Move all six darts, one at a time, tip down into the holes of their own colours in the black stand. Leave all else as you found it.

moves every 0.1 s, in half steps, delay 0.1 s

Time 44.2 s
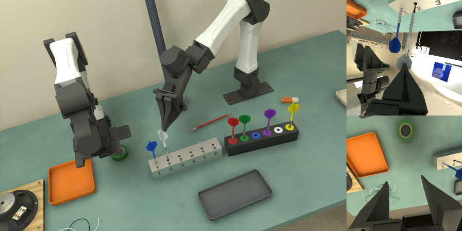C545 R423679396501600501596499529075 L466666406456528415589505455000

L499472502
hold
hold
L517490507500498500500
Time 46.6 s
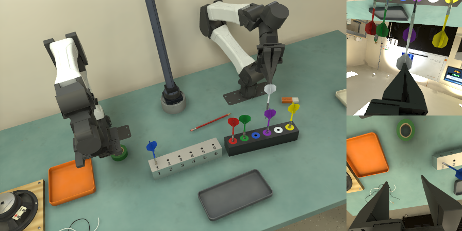C545 R423679396501600501596499529075 L554662433490531405599498489000

L539516466498490499500
L521528478499490502500
L511534491499492502500
L505526496
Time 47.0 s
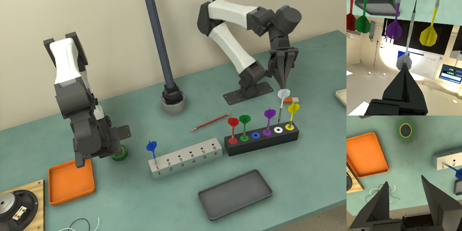C545 R423679396501600501596499529075 L562664428495529404600497493000

L503516495
L501504496
hold
hold
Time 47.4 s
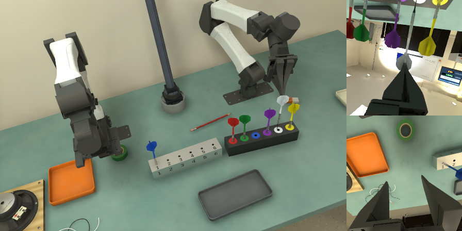C545 R423679396501600501596499529075 L562667427495529405600498494000

hold
L504496498500498497500
L504492498501500496500
hold
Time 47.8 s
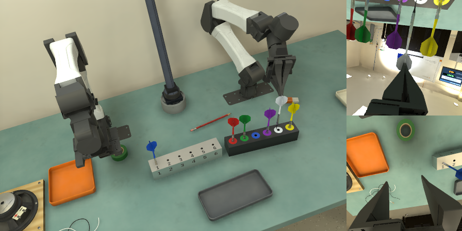C545 R423679396501600501596499529075 L562667427495530405600498494000

L503486500499498494500
L503488500
L503490500
hold
